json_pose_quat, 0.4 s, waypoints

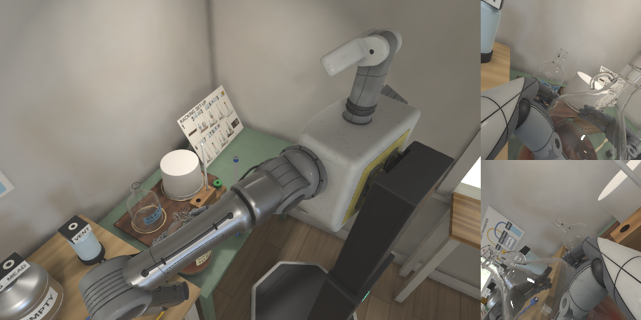R 389 303 171, -11 99 -2, 99 11 0, 104, tips 7 -22 128, 23 114 134, 4 116 135, -12 113 131. L 370 403 176, 18 -89 -43, -98 -20 1, 104, tips 8 19 130, 25 -119 132, 5 -117 135, -12 -113 131. Base. Camera -186 598 1107, 54 -49 -69, -67 -74 0
{"right": {"position": [0.389, 0.303, 0.171], "rotation": [0.521, -0.475, -0.533, -0.467], "gripper": 0.104, "thumb": [0.007, -0.022, 0.128], "index": [0.023, 0.114, 0.134], "middle": [0.004, 0.116, 0.135], "ring": [-0.012, 0.113, 0.131]}, "left": {"position": [0.370, 0.403, 0.176], "rotation": [0.342, 0.655, -0.532, 0.413], "gripper": 0.104, "thumb": [0.008, 0.019, 0.130], "index": [0.025, -0.119, 0.132], "middle": [0.005, -0.117, 0.135], "ring": [-0.012, -0.113, 0.131]}, "base": [0.000, 0.000, 0.000]}

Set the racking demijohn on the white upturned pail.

{"right": {"position": [0.384, 0.315, 0.181], "rotation": [0.527, -0.470, -0.529, -0.471], "thumb": [0.012, 0.017, 0.138], "index": [0.025, 0.098, 0.138], "middle": [0.008, 0.097, 0.136], "ring": [-0.011, 0.108, 0.132]}, "left": {"position": [0.374, 0.391, 0.181], "rotation": [0.346, 0.650, -0.531, 0.420], "thumb": [0.013, -0.015, 0.137], "index": [0.027, -0.091, 0.140], "middle": [0.009, -0.100, 0.137]}}
